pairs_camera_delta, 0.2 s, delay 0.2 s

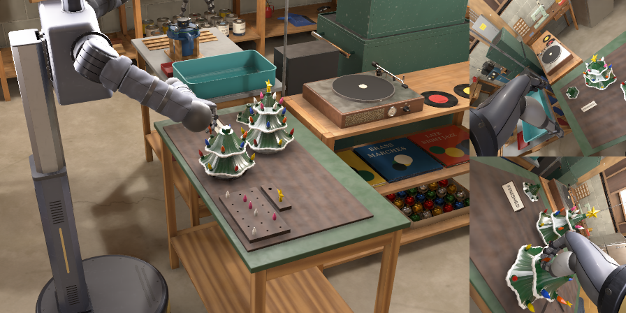R -96 -104 2261, 28 91 32, 69 -42 59, 3, tips 15 37 125, 24 54 126, 6 57 125, -10 42 57, -21 42 52. L -142 -545 2315, 0 86 52, -94 19 -30, 96, tips 15 12 123, 21 -106 124, 4 -106 125, -13 -107 122, -28 -104 102. Base. Camera 2037, -1 -86 -52

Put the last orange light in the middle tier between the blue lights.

R: position x=+2 y=+0 z=+2 rotation rx=-0.3 ry=+0.0 rz=+0.0 grip=-3 thumb thumb_x=+1 thumb_y=+7 thumb_z=-2 index index_x=-1 index_y=-4 index_z=-1 middle middle_x=+0 middle_y=-4 middle_z=-1 ring ring_x=+0 ring_y=+0 ring_z=+0 little little_x=+0 little_y=+0 little_z=+0 | L: position x=+0 y=+0 z=+0 | base forward=+0 left=+0 turn_left=+0.0
